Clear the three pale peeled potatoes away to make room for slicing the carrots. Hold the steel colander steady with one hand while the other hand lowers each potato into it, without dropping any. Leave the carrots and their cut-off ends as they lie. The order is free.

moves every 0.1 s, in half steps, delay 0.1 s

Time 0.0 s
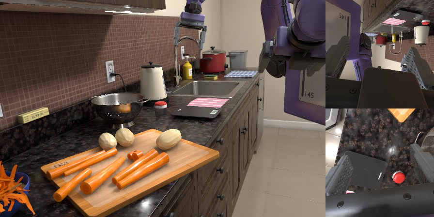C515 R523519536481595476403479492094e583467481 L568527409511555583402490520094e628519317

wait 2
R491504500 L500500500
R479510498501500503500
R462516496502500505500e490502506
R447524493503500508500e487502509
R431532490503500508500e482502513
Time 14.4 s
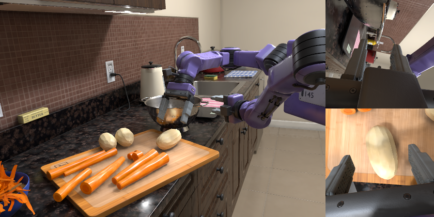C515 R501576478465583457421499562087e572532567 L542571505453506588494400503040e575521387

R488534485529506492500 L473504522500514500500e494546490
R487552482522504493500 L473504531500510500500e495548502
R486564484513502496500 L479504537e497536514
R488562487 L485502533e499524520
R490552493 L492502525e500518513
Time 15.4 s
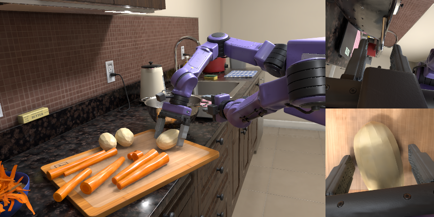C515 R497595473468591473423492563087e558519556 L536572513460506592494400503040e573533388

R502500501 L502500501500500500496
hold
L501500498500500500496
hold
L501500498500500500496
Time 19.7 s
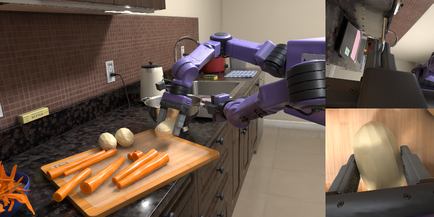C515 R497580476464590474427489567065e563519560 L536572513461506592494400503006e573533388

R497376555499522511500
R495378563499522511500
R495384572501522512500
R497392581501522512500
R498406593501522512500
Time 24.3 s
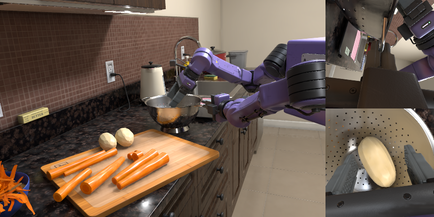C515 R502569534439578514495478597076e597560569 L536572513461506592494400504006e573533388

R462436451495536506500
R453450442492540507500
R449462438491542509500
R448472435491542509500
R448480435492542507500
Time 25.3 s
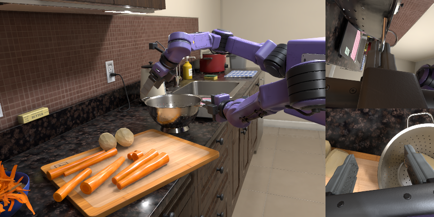C515 R481555507449575542556492582076e555511550 L536572513461506592494400503006e573533388

R449532432489540508500
R452540435489540508500
R454546436489540508500
R457554440492540507500
R459560443492540507500
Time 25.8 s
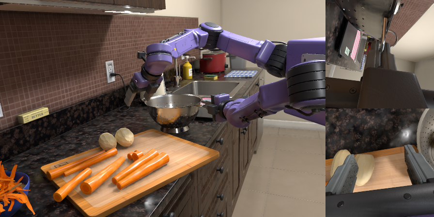C515 R469563492460575552580501560076e541510527 L536572513461506592494400504006e573533388

R466560451492538507500
R473556461492532507500
R481542475493522505500
R492524489496512503500
hold
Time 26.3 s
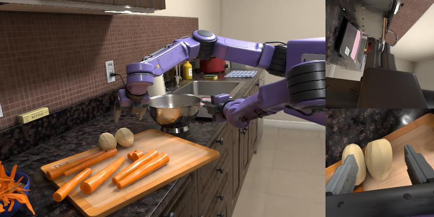C515 R463575483470576557592508537076e534517512 L536572513461506592493400504006e573533388

hold
hold
hold
R492518512
R486536524
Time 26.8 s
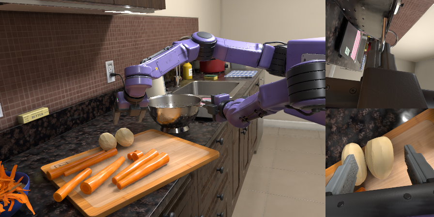C515 R462576483470576557593508537076e534517512 L536572513461506592494400504006e573533388

R484550532
R488550528
R496542516
R504532506
R508526502
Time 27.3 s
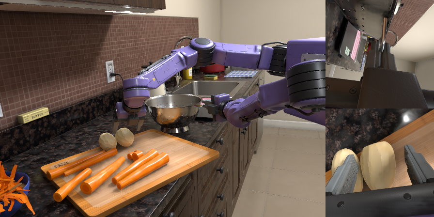C515 R460586489471576557593508536076e534523514 L536572513461506592494400504006e573533388

R507526499
R505528498
R505532498
R504530497
R503524499
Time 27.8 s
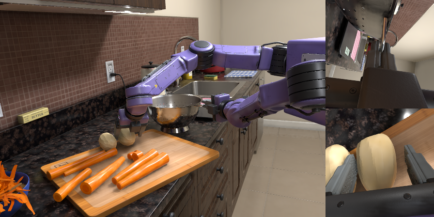C515 R461592488470576557593509536076e533526515 L536572513461506592494400504006e573533388

R501512498
hold
hold
hold
R500500500500500500496
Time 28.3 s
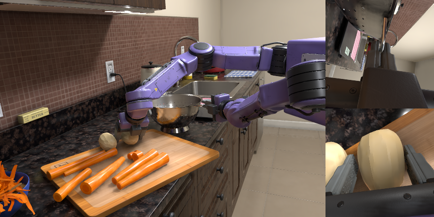C515 R461594488471576557593508536076e533527514 L536572513461506592494400504006e573533388

hold
R500500500500500500496
hold
R500500500500500500496
hold
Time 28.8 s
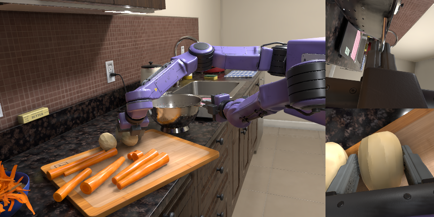C515 R461594488471576557593508536064e533527514 L536572513461506592494400504006e573533388

R501500498500500500496
hold
R501500498500500500496
R500500500500500500505
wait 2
R500492500
R500480500
R504462502498494499500
R511444505496488498500
R520430513493478496500
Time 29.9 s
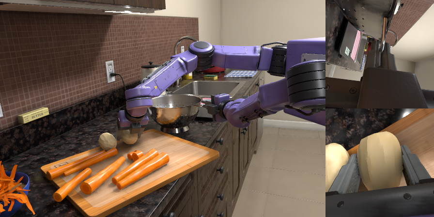C515 R461590488470577556592508538064e534524517 L536572513461506592494400503006e573533388

R530420520489470495500
R538420526488464494500
R544422529488462492500
R549426532488460492500
R551428533488460492500
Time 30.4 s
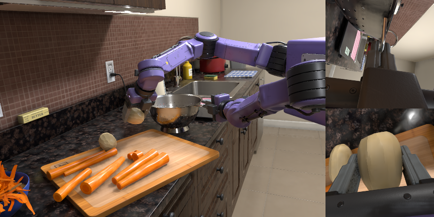C515 R469573493461583541580509560064e544516538 L536572513461506592494400504006e573533388

R556432535486460493500
R561438540486460493500
R566446542487460491500
R569452544488460492500
R571462545488460492500
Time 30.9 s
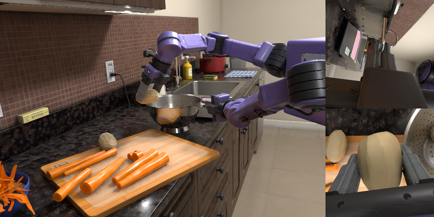C515 R482559502456588518557512581064e561521559 L536572513461506592494400504006e573533388

R575472547488458492500
R577488551487458491500
R577504551487460491500
R571518545488464494500
R560526537489468495500e573568519
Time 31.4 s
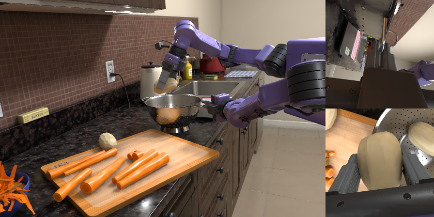C515 R499555513459591495530519594064e580539570 L536572513461506592494400504006e573533388

R541524525494476495500
hold
hold
hold
hold
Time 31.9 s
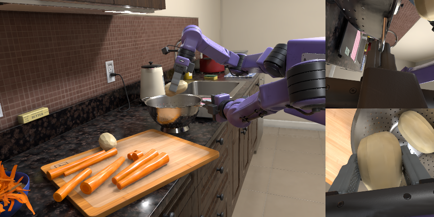C515 R506559518463592486518522596064e587544572 L536572513461506592494400504006e573533388

hold
R512524499
R521554499
R522584500
R518600500
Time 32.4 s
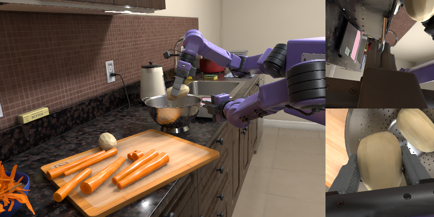C515 R508568518463592486518522596064e591548572 L536572513461506592494400504006e573533388

R512604499
R506598501
R502580505
R498560508
R497538510
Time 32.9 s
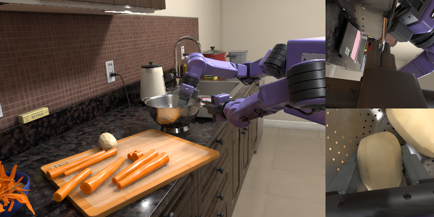C515 R509588519463592486518522596064e599554571 L536572513461506592494400504006e573533388

R497524510
R498514508500500500500
hold
hold
hold
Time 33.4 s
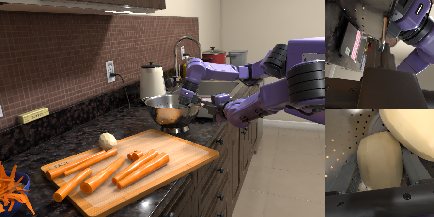C515 R509591520462591485517523596064e600556571 L536572513461506592493400504006e573533388

hold
R500504500503500499511
hold
hold
hold
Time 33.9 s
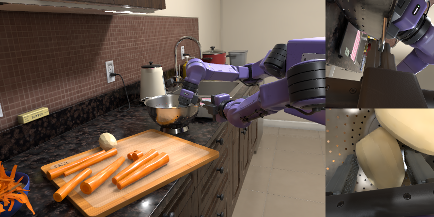C515 R509591520462592486517522596074e600555571 L536572513460506591494400503006e573533388

R501500498
R503484499
R506464501
R511436501500500500500
R513416502 L502500501
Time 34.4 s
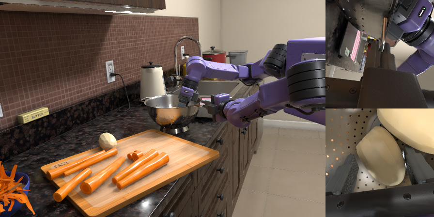C515 R510586520463592486518522596075e600555571 L536572513460506591494400504006e573533388

R509398500500502500500
R498390495504504502500
R471398478507514504500
R444412460512522506503
R419434443518530509500
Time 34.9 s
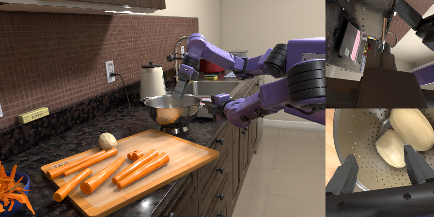C515 R506563517460591492524519595077e588545572 L536572513460506591494400504006e573533389

R407450432519532512500
R399468429520534514500
R396482427520534514500
R396498427520534514500
R395510424520534514504
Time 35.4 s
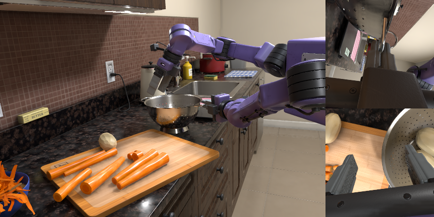C515 R484556502453586518548508587078e560519558 L536572513460506591494400504006e573533389

R397522425520534514500e398450374
R399532426520534514500
R403542430518534514500
R406552434520534514500
R413564438520534514500
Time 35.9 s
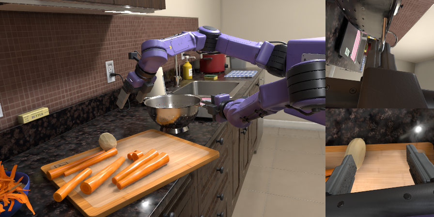C515 R461563485454577544570501572082e539512526 L536572513460506591494400504006e573533389

R418570440520534514500
R431570449516530513500
R447562462515524510500
R470542480
hold
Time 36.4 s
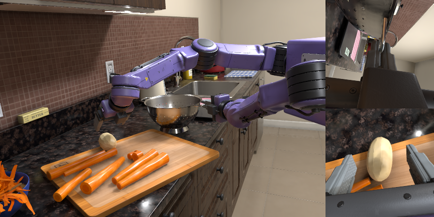C515 R447577474460567563584499555082e533525492 L536572513460506592494400503006e573533388

hold
hold
hold
R493520510500502500500
R486542522
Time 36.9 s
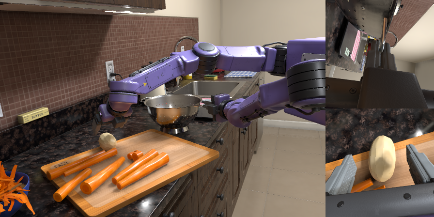C515 R446578474460566563584499554082e533527492 L536572513460506592494400503006e573533388

R484560532
R484562532
R487554525
R490544515
R493534510
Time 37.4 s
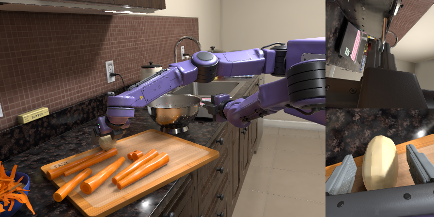C515 R443591481460567563584499554082e532535491 L536572513460506592494400504006e573533388

R496526507
R497514505
hold
hold
R501500498
R501500498500500500496
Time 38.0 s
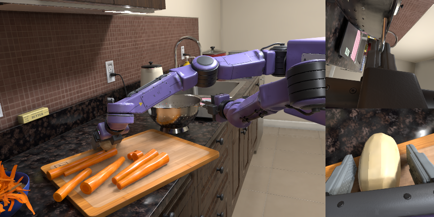C515 R442595482460566563584499554082e533537490 L536572513460506592494400504006e573533388

hold
R500500500500500500496
hold
R502500501500500500496
hold
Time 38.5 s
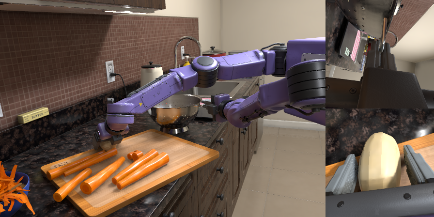C515 R442595482460567563584499554070e533538490 L536572513460506592494400504006e573533388

R500498500500500500496
R500498500
R500500500500500500496
hold
R500500500500500500496
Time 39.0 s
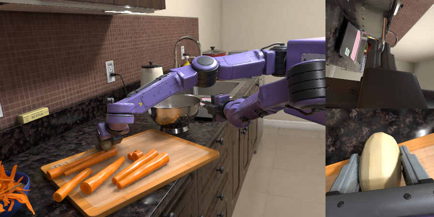C515 R442595482460567563584499554062e533537490 L536572513460506592494400504006e573533388

hold
R501498498500500500496
hold
R500498500500500500496
R500498500499500502505
hold
R502498501
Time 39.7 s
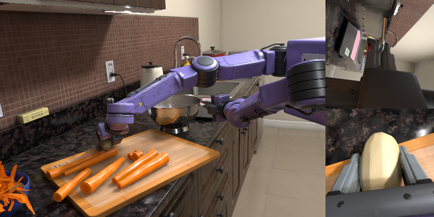C515 R442595482460567563584500554059e533537491 L536572513460506592494400504006e573533388

R502492501
R502480501
R506458505501496498500
R517438515503488495500
R534420531503478490500
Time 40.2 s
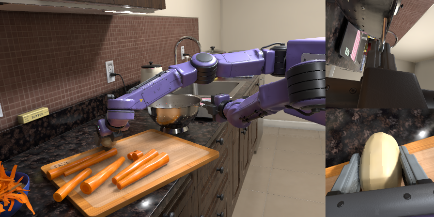C515 R443589482459567562583499556059e532532496 L536572513460506592494400503006e573533388

R551412546504470488500
R563412557503464486500
R571416563504462484500
R576424566505460482500
R582432569505460482500
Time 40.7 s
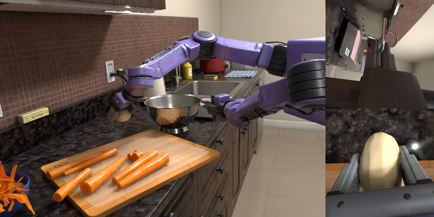C515 R456570495450570551563489577059e539514527 L536572513460506592494400504006e573533388

R584442572504460484500
R588450574504462484500
R591462578504462484500
R592476578506462483500
R587492571505464485500
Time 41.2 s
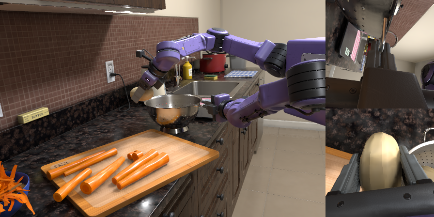C515 R476559512445575536534481592059e560517557 L536572513460506592494400504006e573533388

R577506560505468487500
R555512542503476490500
R529510522
hold
hold
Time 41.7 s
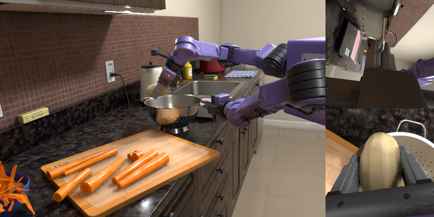C515 R487561521444578529517477596059e572531567 L536572513460506591494400504006e573533388

hold
hold
hold
hold
R502496501
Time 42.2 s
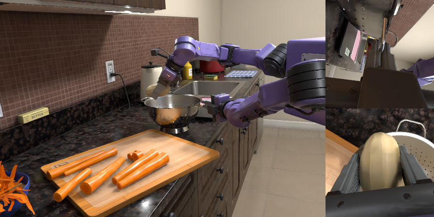C515 R487561521444578529518477596059e572531567 L536572513460506592494400504006e573533388

hold
hold
R502498501
hold
hold
R505524512
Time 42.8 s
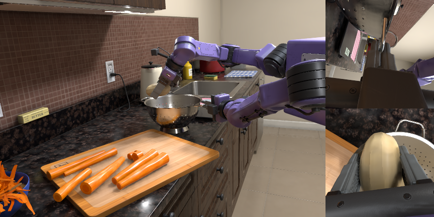C515 R487561521444578529518477596059e573532567 L536572513460506592494400504006e573533388

R510550525
R511578530
R511590526
R508586515
R504570505e512508504
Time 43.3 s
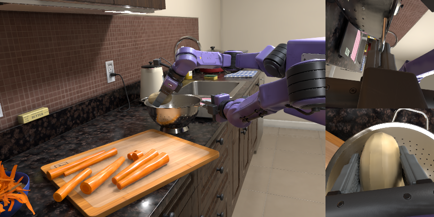C515 R489575526444578529518477596059e579541570 L536572513460506591493400504006e573533388

R501548498e504498502
R501530498
R500514500
hold
hold
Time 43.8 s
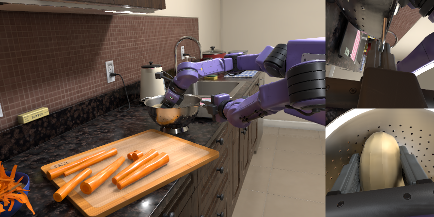C515 R489584526444577529518477596059e579541570 L536572513460506592494400503006e573533389

R500504500
hold
R500504500498500499511
hold
hold
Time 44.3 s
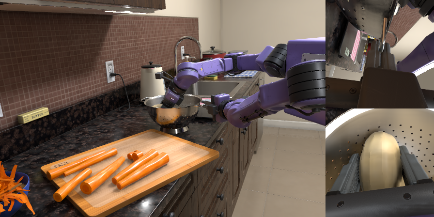C515 R489584526444578529518477596070e579541570 L536572513460506592494400503006e573533388

hold
R502498501
R505484498
R510464494
R516440490
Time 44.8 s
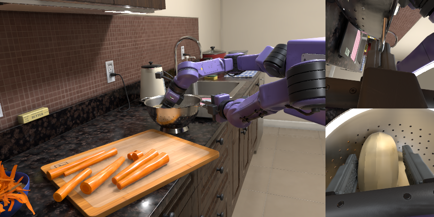C515 R490582526444578529518478596070e580542570 L536572513460506592494400503006e573533388

R522422484503500499496
R524408474504504497500
R526402457507508495496
R528414431509512491500
R530434410513514488496
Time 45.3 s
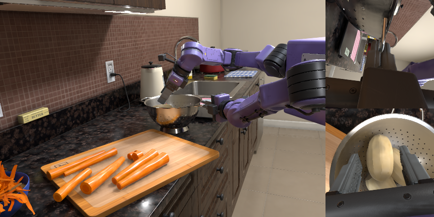C515 R495562518447578533521474594062e573532567 L536572513460506591494400503006e573533389

R532470397514516487500
R531504399514516487496
R519540427510514489500
R507562459508510493496
R495570493
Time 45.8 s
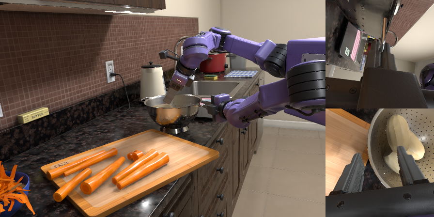C515 R501564500459578546528463588050e556513551 L536572513461506592494400503006e573533389

R486564513501502498496
R486550520
R487534516498500499496
R494518508
hold
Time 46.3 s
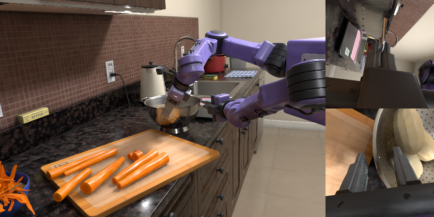C515 R498575503460579547529462588042e554517552 L536572513460506592493400504006e573533388

hold
R500500500500498500496
hold
R501500498502500501496
hold
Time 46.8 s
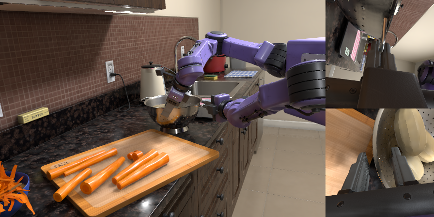C515 R498575503460579547529462588034e554517552 L536572513460506592493400504006e573533388

R501498498500500500496
hold
R500498500500500500496
hold
R500500500500500500496
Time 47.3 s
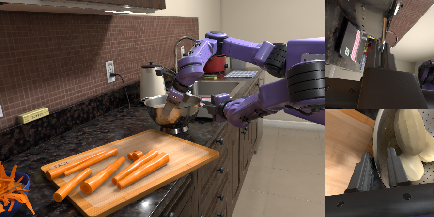C515 R498575502460579547529462588026e554517552 L536572513460506592493400503006e573533388

hold
R502500501500500500496
hold
R501500498500500500496
hold
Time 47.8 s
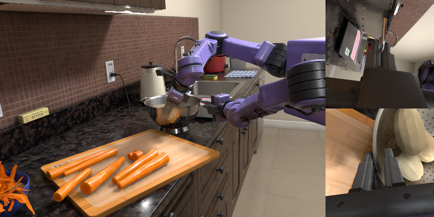C515 R498575503460579547529462588014e554517552 L536572513460506592494400503006e573533388

R500498500500500500496
hold
R502498501500500500497
hold
hold
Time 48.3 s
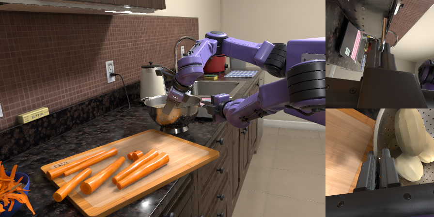C515 R498575502460579547527462588010e554517552 L536572513461506592494400504006e573533388

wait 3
R503500499
hold
hold
R503498499
hold
hold
R503498499499504502495 L502498501500500500534
R503498499499504502495
hold
